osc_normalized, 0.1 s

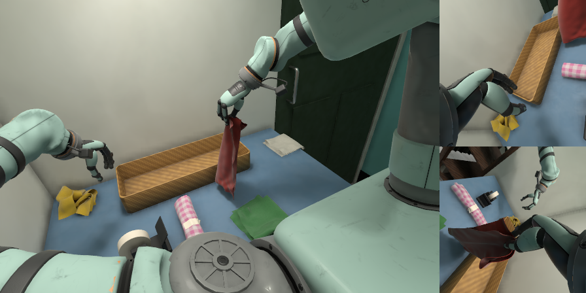R 520 18 1066, 31 4 -95, 0 100 4, 0, tips 14 35 105, 19 44 106, 3 38 105. L 550 368 1007, 0 -1 -100, -87 50 0, 35, tips 13 -16 104, 18 -63 106, 4 -63 105. Base. Camera -9 263 1370, 77 -31 -56, -42 -90 -8

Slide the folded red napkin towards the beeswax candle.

[-0.006, -0.010, 0.003, 0.004, -0.003, 0.000, 1.00, 0.000, 0.000, 0.000, 0.000, 0.000, 0.000, 0.000, 0.000, 0.000, -0.005, -0.009, 0.006, 0.000, 0.000, 0.000, 0.14, 0.000, 0.000, 0.000, 0.000, 0.000, 0.000, 0.000, 0.000, 0.000, 0.000, 0.000, 0.000]
